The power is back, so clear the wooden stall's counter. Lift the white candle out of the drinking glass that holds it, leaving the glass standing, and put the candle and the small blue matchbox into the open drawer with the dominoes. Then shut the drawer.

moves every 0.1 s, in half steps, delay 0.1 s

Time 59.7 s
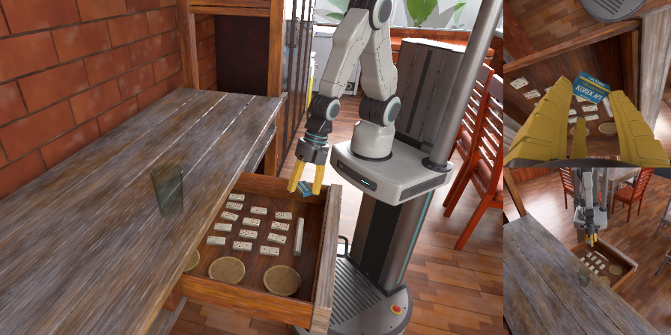C531 R537639443480597483594514468064e574522475

R499526502
R499548502
R498566501
R498564501
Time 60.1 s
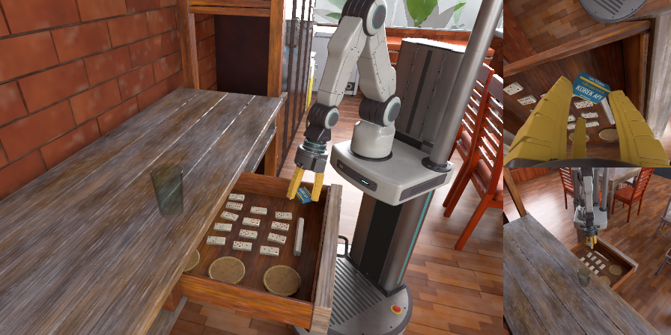C531 R537647444480597484594514467064e570526471

R499552502
R499538502
R499526502500500500510
R501512502500500500509
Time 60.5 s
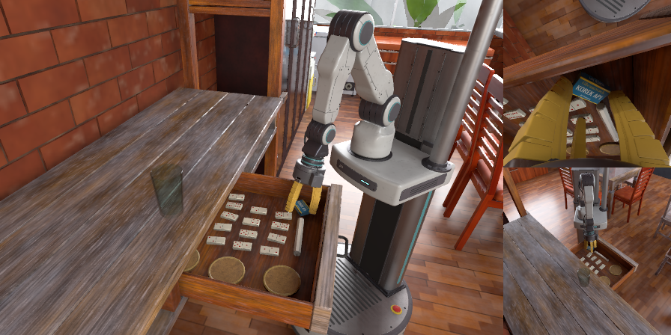C531 R536658444480597484594514467064e561534465

hold
hold
hold
hold
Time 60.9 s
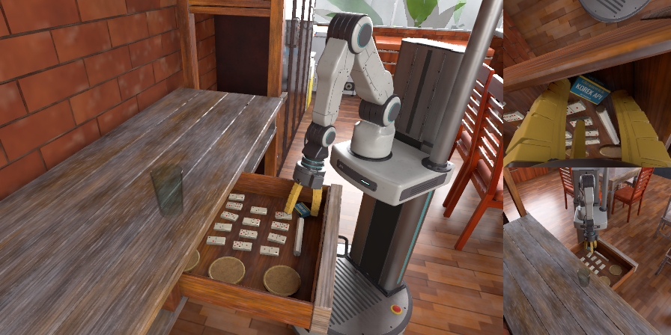C531 R537658444480597483594514467073e560535464

hold
R498500501
hold
hold
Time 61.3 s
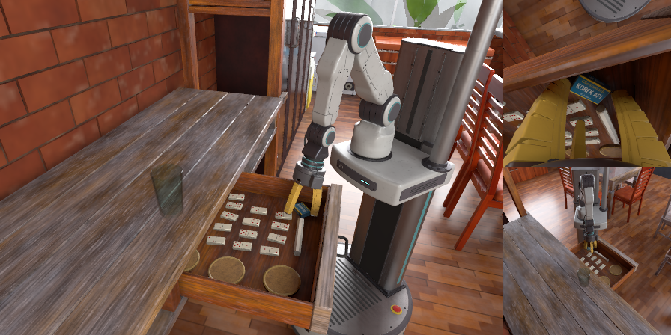C531 R536658443480597483594514467073e560535464

hold
R499486502
R499466502
R499438502
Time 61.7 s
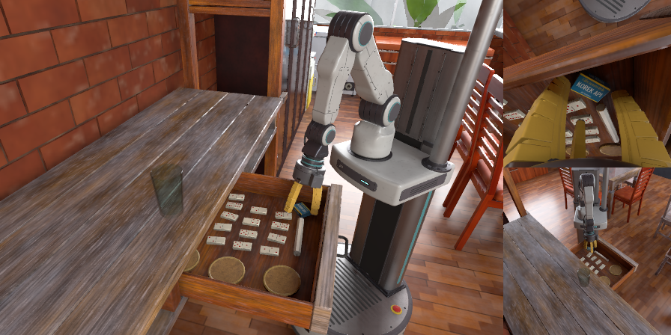C531 R536656444480597484594514467073e561534464

R501416498500500500460
R515410481499498498460
R533422462501496496460
R547454439500494492500
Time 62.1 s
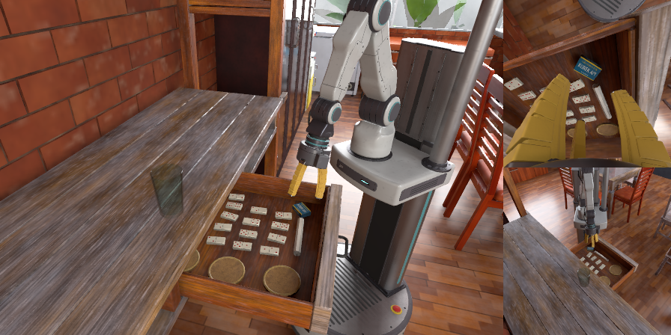C531 R539639441481597483594513468073e573524473

R562484420500494492460
R568498412501494489460
R571502413502496491460
R573502413502498491467
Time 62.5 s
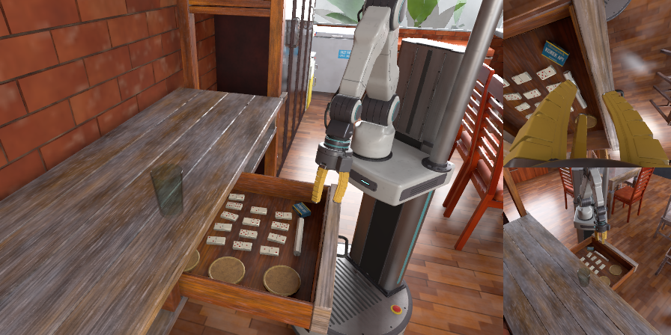C531 R551635424488598483596507473045e581522469

R574502410502498491500
R572504411502498493500
R569510416502500493500
R555540432503502495500
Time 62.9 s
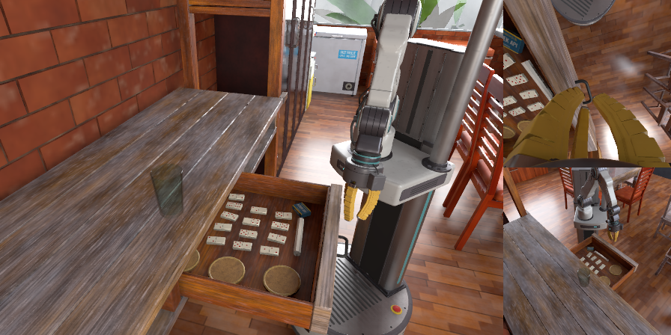C531 R567635405494599485596502474018e586526459

R536572452
R514588475499502498500
R496586495
R483558505498500501500
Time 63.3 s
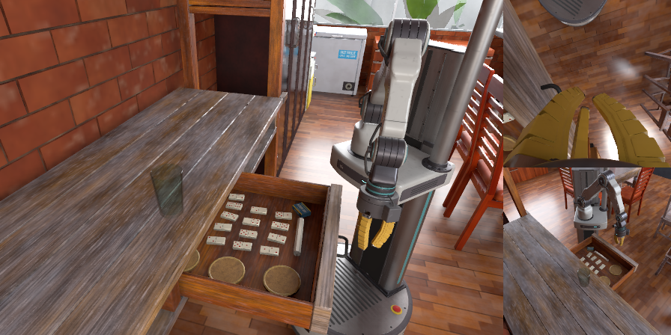C531 R573650397496599487596500472018e587536445

R477528509
R485508506
R495502504500500500500
hold
